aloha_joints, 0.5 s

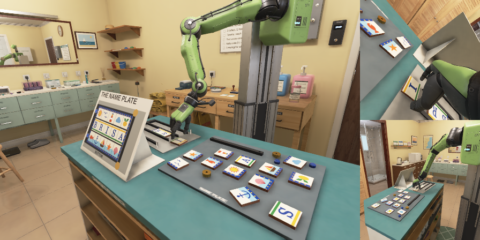R joints -60 67 92 -46 114, 126 -609 42, -20 -13 -97, 47 -88 2, 42, tips 15 8 124, 15 85 125, 6 43 75, -10 41 66. Torso joints 907. Base. Camera 866 -839 367, -90 29 -32, 32 95 -3
[-1.055, 1.168, 1.612, -0.799, 1.983, 0.43, 0.015, 0.008, 0.124, 0.015, 0.085, 0.125, 0.006, 0.043, 0.075, -0.010, 0.041, 0.066, 0.907, 0.000, 0.000, 0.000]

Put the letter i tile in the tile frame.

[-0.939, 1.066, 1.492, -0.669, 1.848, 0.44, 0.015, 0.008, 0.124, 0.015, 0.086, 0.125, 0.006, 0.043, 0.075, -0.010, 0.041, 0.066, 0.907, 0.000, 0.000, 0.000]
